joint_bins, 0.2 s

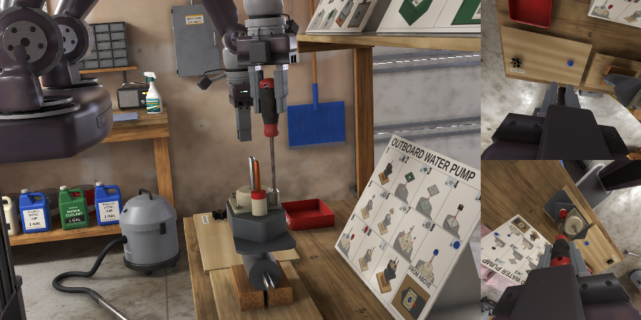R joints -9 15 26 94 -1 45 130, 446 -128 392, 0 -1 -100, -86 51 0, 32. L joints -1 30 24 101 0 25 1, 437 184 284, 0 0 -100, 1 -100 0, 19. Torso joints 990. Base. Camera 267 -1110 533, 12 97 -23, 99 -14 -7

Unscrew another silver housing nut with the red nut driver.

130 128 128 128 128 128 126 60 128 128 128 128 128 128 128 52 128 128 128 128
